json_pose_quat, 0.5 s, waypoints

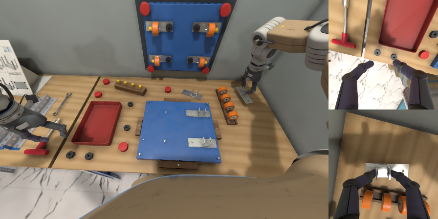R 445 -582 79, -2 -25 -97, -99 10 0, 24, tips 0 -21 144, 0 20 146. L 347 319 154, 0 0 -100, 0 -100 0, 45, tips 0 31 146, 0 -30 146. Base. Camera 92 -19 555, 56 -14 -81, -25 -97 0
{"right": {"position": [0.445, -0.582, 0.079], "rotation": [0.093, 0.664, -0.737, 0.084], "gripper": 0.024, "thumb": [0.000, -0.021, 0.144], "index": [0.000, 0.020, 0.146]}, "left": {"position": [0.347, 0.319, 0.154], "rotation": [0.001, -1.000, 0.000, 0.001], "gripper": 0.045, "thumb": [0.000, 0.031, 0.146], "index": [0.000, -0.030, 0.146]}, "base": [0.000, 0.000, 0.000]}

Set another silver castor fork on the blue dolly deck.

{"right": {"position": [0.446, -0.507, 0.124], "rotation": [0.077, 0.738, -0.666, 0.080], "gripper": 0.008, "thumb": [0.000, 0.019, 0.120], "index": [0.000, -0.034, 0.102]}, "left": {"thumb": [0.000, 0.032, 0.146]}}
